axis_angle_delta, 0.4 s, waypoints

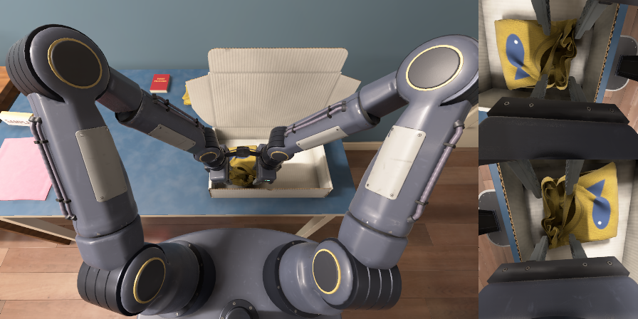R 370 -58 50, 8 22 -97, 100 0 8, 42. L 369 35 49, 9 -23 -97, -100 -2 -9, 41. Base. Head 0 60. Camera 39 0 737, 49 0 -87, 0 -100 0

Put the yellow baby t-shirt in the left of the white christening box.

right position: -0.9 0.0 0.6; rotation: 0.02 1.00 0.09 4.5
left position: -0.9 0.0 0.6; rotation: 0.01 0.99 -0.13 4.8; gripper: 4.2
base: 0.0 0.0 0.0
